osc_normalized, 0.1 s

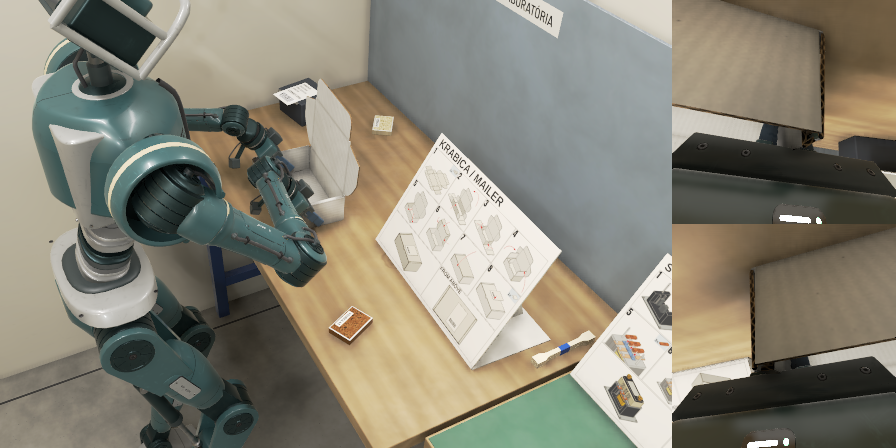R 452 32 24, 58 -6 -81, 12 99 1, 15. L 487 255 30, 61 -8 -79, 13 99 0, 14. Base. Camera -174 -1137 1136, 38 66 -65, 87 -50 1

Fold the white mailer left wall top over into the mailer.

[0.000, 0.000, 0.000, 0.000, 0.000, 0.000, 0.73, 0.003, -0.001, -0.007, 0.000, 0.000, 0.000, 0.75, 0.000, 0.000, 0.000]
